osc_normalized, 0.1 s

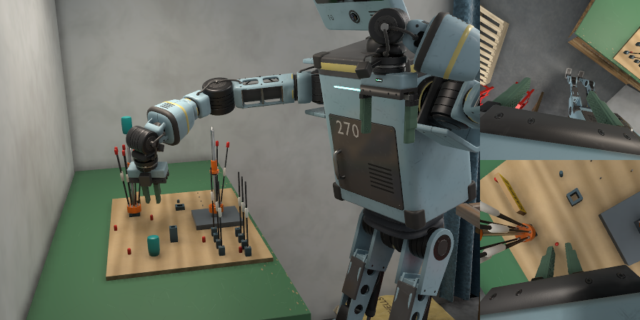R 554 -404 84, -18 -26 -95, -80 60 -1, 21. L 322 333 378, 0 0 -100, 0 -100 0, 110. Base. Camera 1141 1167 625, -48 -84 -25, -86 50 -4

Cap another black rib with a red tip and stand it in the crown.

[0.005, -0.017, -0.051, 0.008, 0.004, 0.004, 0.61, 0.000, 0.000, 0.000, 0.000, 0.000, 0.000, -1.00, 0.000, 0.000, 0.000]
